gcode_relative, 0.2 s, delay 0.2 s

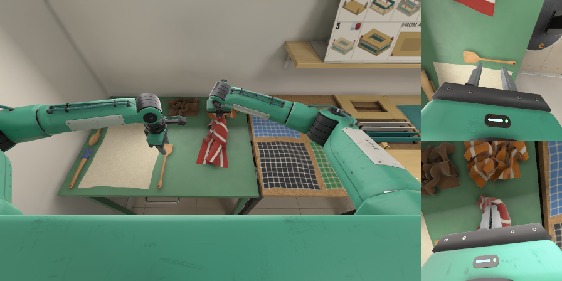R 705 -39 909, 39 -1 -92, -2 -100 0, 2. L 483 188 951, -1 0 -100, -100 7 1, 44. Base. Head 0 55. Camera 128 1 1506, 57 0 -82, 0 -100 0

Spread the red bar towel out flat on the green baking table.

T1 G91 G1 X10.1 Y0.0 Z-15.3 A-0.1 B-0.6 C0.0 S3.7
T2 G91 G1 X-2.1 Y-0.3 Z-3.0 A-0.1 B0.0 C1.2 S43.9
